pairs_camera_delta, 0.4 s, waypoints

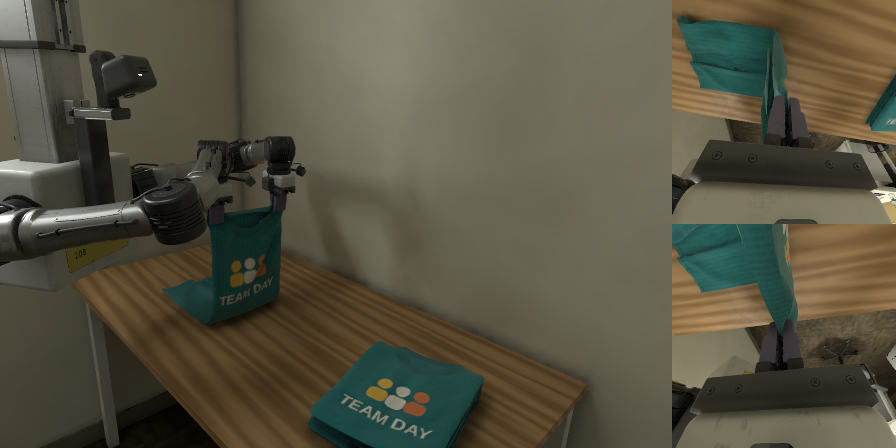R -324 -15 1224, -6 94 33, 69 28 -67, 4. L -173 -52 1361, -6 94 33, 68 28 -67, 4. Base. Camera 690, 3 -96 -29

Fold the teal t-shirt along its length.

R: position x=+2 y=+1 z=-2 grip=+1 | L: position x=+2 y=+1 z=-2 rotation rx=+0.0 ry=+0.3 rz=-0.2 grip=-1 | base forward=+0 left=+0 turn_left=+0.1
